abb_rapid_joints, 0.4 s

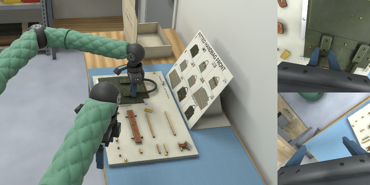R joints 109 23 -85 106 -69 97 -95, 637 74 248, 0 0 -100, 0 100 0, 110. L joints 123 89 -118 104 91 -94 37, 610 693 40, 0 -1 -100, -37 93 -1, 27. Torso joints 487. Base. Camera 865 -775 1101, -13 80 -58, 98 18 4
T_ROB_R: MoveAbsJ [109.4,23.0,-84.8,106.2,-69.5,96.8,-94.8], vmax, fine, tool0;
T_ROB_R: g_MoveTo 110.0;
T_ROB_L: MoveAbsJ [122.6,89.4,-118.4,104.4,91.5,-93.7,36.9], vmax, fine, tool0;
T_ROB_L: g_MoveTo 26.7;
Set_torso [486.9];
Set_base [0.0,0.0,0.0];

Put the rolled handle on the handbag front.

T_ROB_L: MoveAbsJ [122.0,89.4,-118.5,104.4,91.2,-92.9,36.8], vmax, fine, tool0;
T_ROB_L: g_MoveTo 0.0;
